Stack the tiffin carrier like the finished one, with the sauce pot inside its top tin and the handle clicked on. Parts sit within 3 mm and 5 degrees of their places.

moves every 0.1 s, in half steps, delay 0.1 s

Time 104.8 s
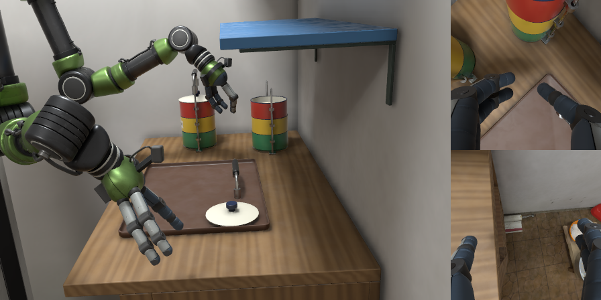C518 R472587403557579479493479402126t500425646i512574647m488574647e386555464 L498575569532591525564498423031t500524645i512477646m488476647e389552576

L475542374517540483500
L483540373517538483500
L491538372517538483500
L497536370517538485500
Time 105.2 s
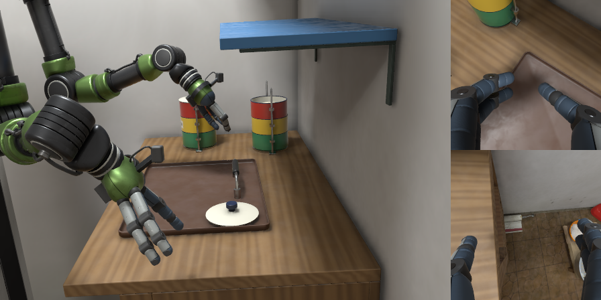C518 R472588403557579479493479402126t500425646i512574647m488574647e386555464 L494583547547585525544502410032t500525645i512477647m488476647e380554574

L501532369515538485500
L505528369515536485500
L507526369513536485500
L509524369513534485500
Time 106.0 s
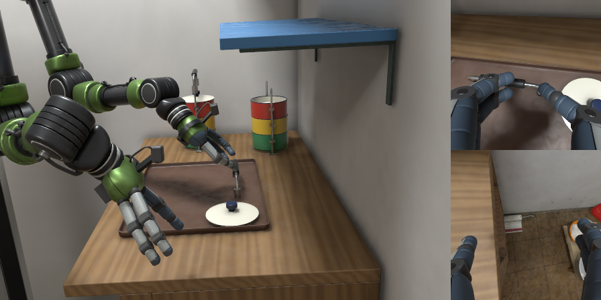C518 R472588403557579479493479402126t500425646i512574647m488574647e386555464 L498592502569571516507516402032t500525645i512477647m488476647e387551562

L503518375509524489500
L498518386507520491500
L494518406505516494500
L492518434504512496500
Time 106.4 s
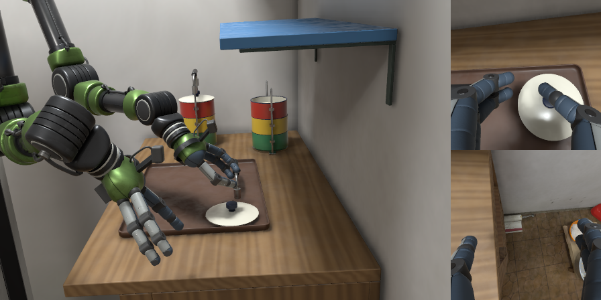C518 R472588403557579479493479402126t500425646i512574647m488574647e386555464 L499596480575565511495521402032t500525645i512477647m488476647e394547551

L493516460
hold
hold
hold
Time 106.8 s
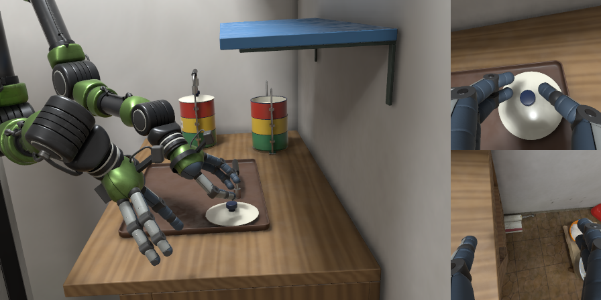C518 R472588403557579479493479402126t500425646i512574647m488574647e386555464 L498598473576564508491523403032t500525645i512477647m488476647e397544546

hold
hold
L496508502
L496518500
L494530501
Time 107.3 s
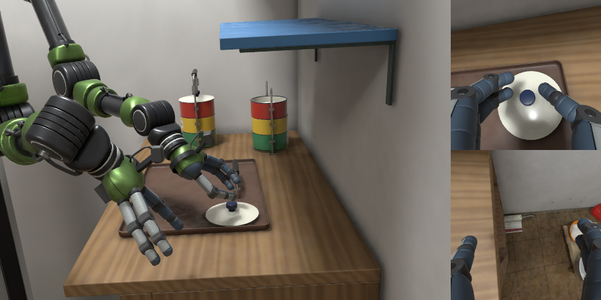C518 R472588403557579479493479402126t500425646i512574647m488574647e386555464 L498599473576564508491523403032t500525645i512477647m488476647e397544546

L496536500
L496538502
L498530502
L498518502
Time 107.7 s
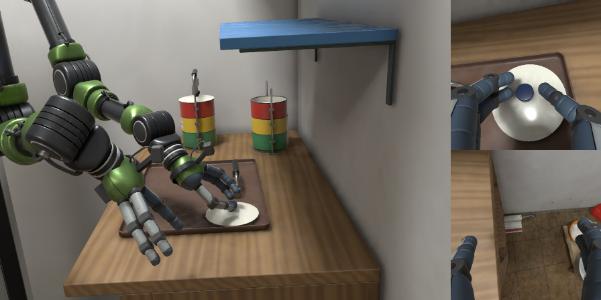C518 R472588403557579479493479402126t500425646i512574647m488574647e386555464 L498605473576564508491523403032t500525645i512477647m488476647e398543545

hold
hold
Lt500496500i500504500m500505500
Lt500490500i500505500m500506500
Lt500495500i500505500m500506500
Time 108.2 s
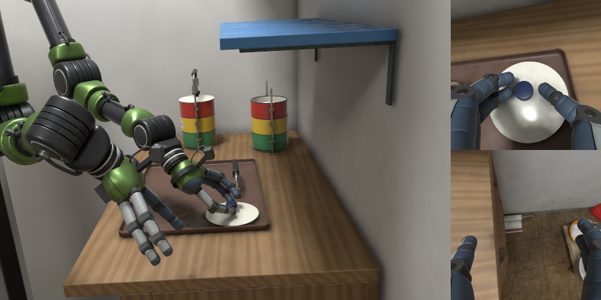C518 R472588403557579479493479402126t500425646i512574647m488574647e386555464 L498607473576564508491523403031t500525645i512477647m488477647e398543545

Lt500495500i500505500m500506500
Lt500501500i500505500m500501499
Lt500497499i500501499m500503499
Lt500493497i500503498m500506497
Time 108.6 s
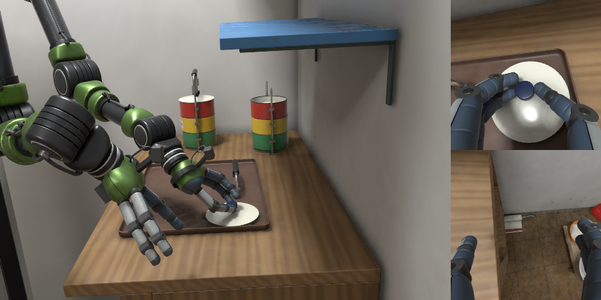C518 R472588403557579479493479402126t500425646i512574647m488574647e386555464 L498607473576564508491523403020t500519646i512483647m488481647e398543545

Lt500489496i500505498m500509497
L498496500t500489496
L498484500t500491497i500504499m500510497
L498470500m500511497
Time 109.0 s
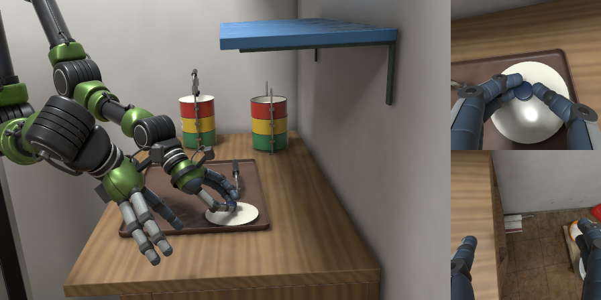C518 R472588403557579479493479402126t500425646i512574647m488574647e386555464 L498607473576564508491523403015t500516644i512488645m488480647e398543545

L498462502i500502499m500512496
L498460502
L498470502
hold
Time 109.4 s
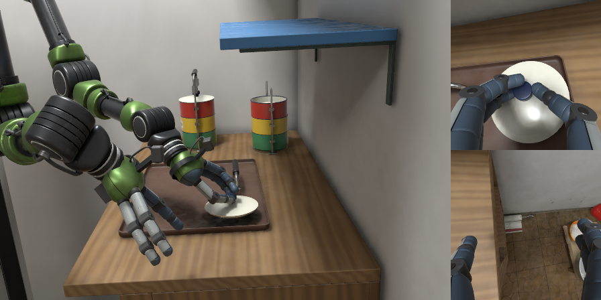C518 R472588403557579479493479402126t500425646i512574647m488574647e386555464 L498601473576565508491523403013t500515644i512490644m488480647e397544546

hold
hold
L497484506
L493470513
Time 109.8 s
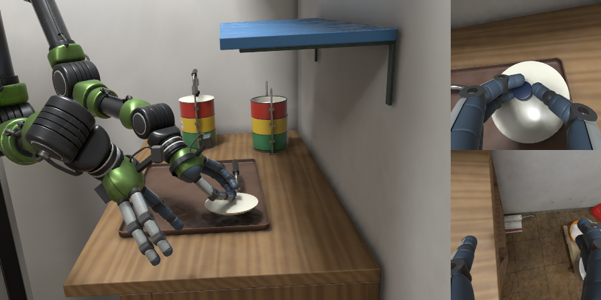C518 R472588403557579479493479402126t500425646i512574647m488574647e386555464 L498600473576564508491523403013t500515644i512490644m488480647e397544546

L489452533500502500500
L485440554
L483432578
L480428596502502500500
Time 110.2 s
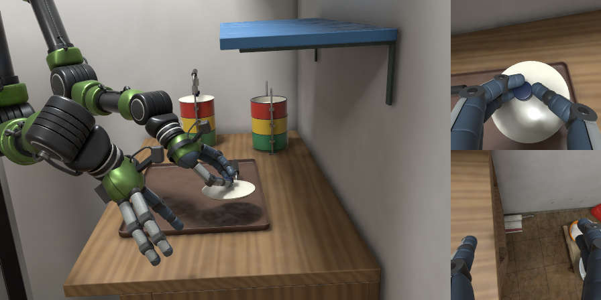C518 R472588403557579479493479402126t500425646i512574647m488574647e386555464 L496592479576565508490523403013t500515644i512490644m488480647e394547550

L481432610
L482434616502504498500
L484440620
L486442624502504500500
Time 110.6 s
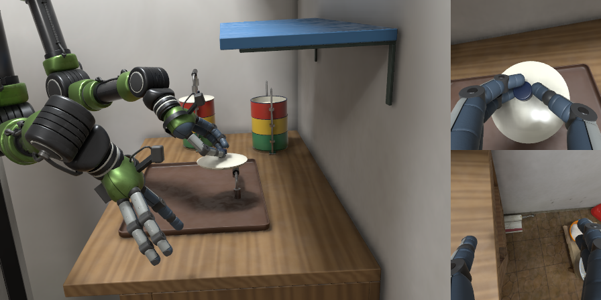C518 R472588403557579479493479402126t500425646i512574647m488574647e386555464 L493581497576564506489523403013t500515644i512490644m488480647e386552561

L486446624
L489448625502504500500
L491454625
L493456627502504500500
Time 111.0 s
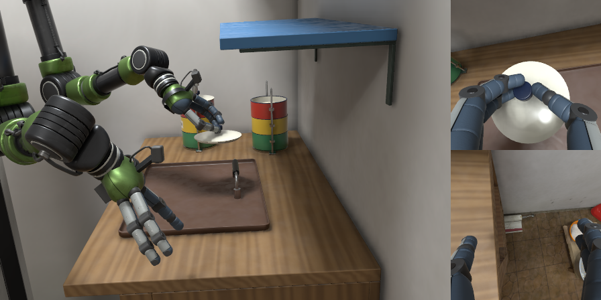C518 R472588403557579479493479402126t500425646i512574647m488574647e386555464 L491572518576565505486524404013t500515644i512490644m488480647e378554571

L495458629504504500500t500493498m500513495
L499458629504504500500
L501462628504504500500
L507464628502506500500
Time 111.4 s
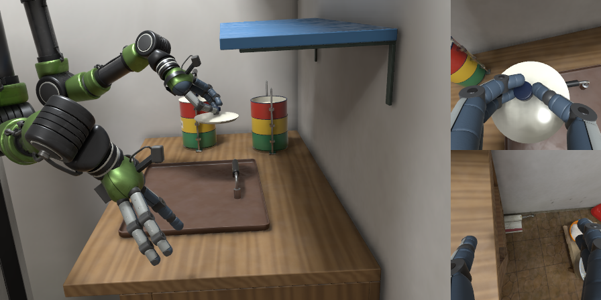C518 R472588403557579479493479402126t500425646i512574647m488574647e387555464 L491565540576564504483525405013t500516645i512490644m488481647e373555575

L513466629502506500500
L519468629502506500500
L529470628504506500500
L537472625504506500500
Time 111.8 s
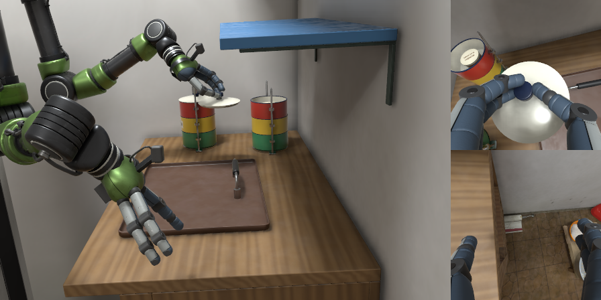C518 R472588403557579479493479402126t500425646i512574647m488574647e387555464 L493559562577564501479526406013t500516645i512490644m488481647e375555577

L550474620504506500500
L562474613504506500500
L577476604
L588476593502504500500
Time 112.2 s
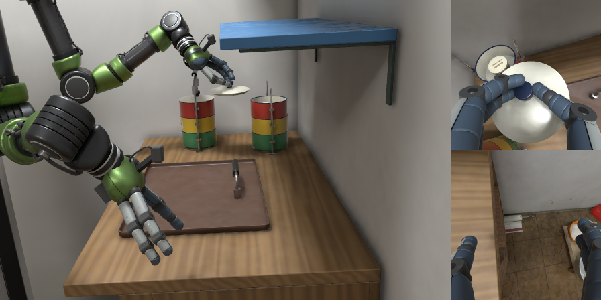C518 R472587403557579479493479402126t500425646i512574647m488574647e386555464 L502555582577564499476528407013t500516645i512490644m488481647e386553582

L601478578502506500500
L608480565502506500500
L607482549502506500500
L595486534
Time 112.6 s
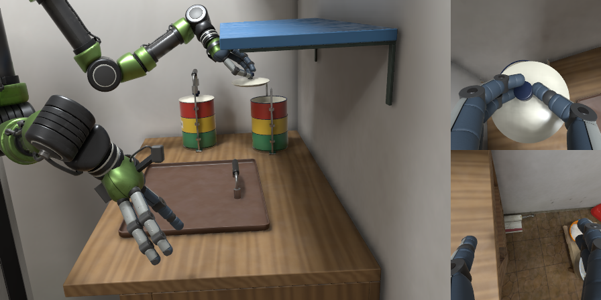C518 R472587403557579479493479402126t500425646i512574647m488574647e386555464 L523551596576564497472529408013t500516645i512490644m488481647e409544591

L572494520502502500500
L547504510
L522504504
hold
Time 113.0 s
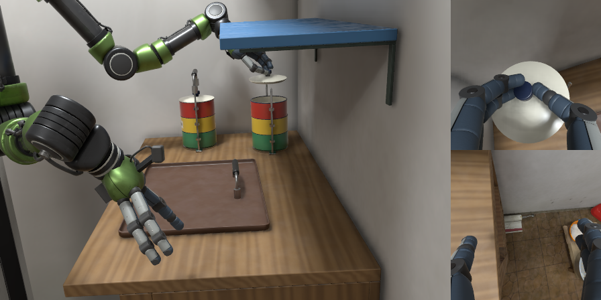C518 R472588403557579479493479402126t500425646i512574647m488574647e386555464 L533551599576565496471529409013t500516645i512490644m488481647e417539593

hold
hold
L496504500496500498500
L494510501494502499500
L492526501
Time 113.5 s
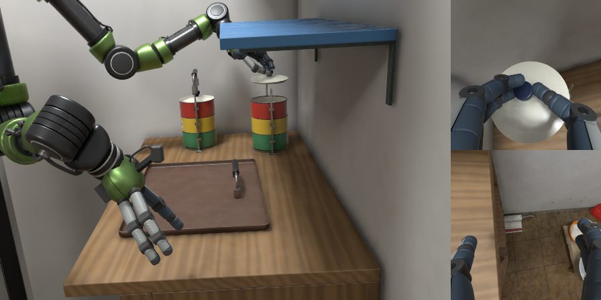C518 R472587403557579479493479402126t500425646i512574647m488574647e386555464 L533552599576564496471529409013t500516645i512490644m488481647e417538593

L494540501496500500500
L494554501
L496558500498500500500
L496552500
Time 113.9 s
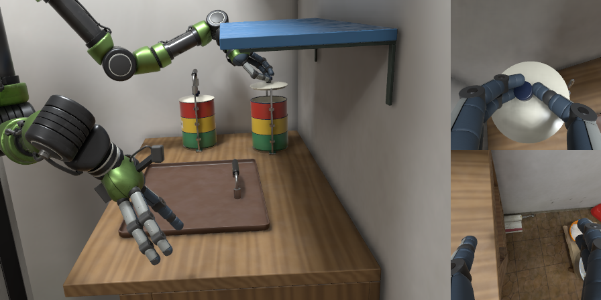C518 R472587403557579479493479402126t500425646i512574647m488574647e386555464 L533558599576564494471526408013t500516645i512490644m488481647e415540593

L498542500
L498530500
L498524500
hold
